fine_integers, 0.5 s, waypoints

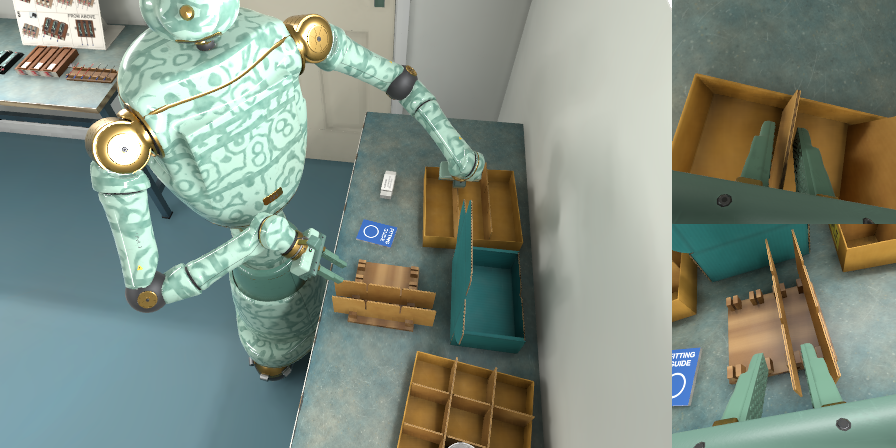R 375 6 138, 60 44 -67, 58 -82 -1, 33. L 348 508 60, -34 42 -84, 76 64 1, 19. Base. Camera 832 -346 1123, -47 36 -81, 68 73 -6
37474,623,13804,-25367,-8003,-11124,3293,34798,50820,6035,-10951,-23630,-3347,1899,0,0,0

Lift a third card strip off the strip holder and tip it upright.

39170,1850,8253,-25337,-8203,-11297,3293,34774,50826,11650,-10951,-23567,-3369,1899,-2,0,1
